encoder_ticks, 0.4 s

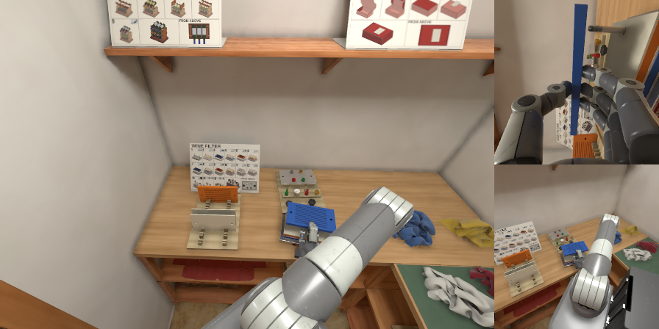R joints 87 80 3 131 85 140 -76, 273 -421 1017, 67 -74 -6, -4 5 -100, 8, tips 0 -18 176, 30 14 178, 0 14 177, -30 14 178. Torso joints 976. Base. Head -35 41. Camera 10 108 1853, 62 -43 -66, -57 -82 0
3042,2957,2078,3543,3010,3641,1179,8,0,-18,176,30,14,178,0,14,177,-30,14,178,976,0,0,2048,1654,2517

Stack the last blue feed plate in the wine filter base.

3042,2973,2078,3525,3007,3642,1179,0,0,2,167,30,5,174,0,5,174,-30,4,174,976,0,0,2048,1655,2517
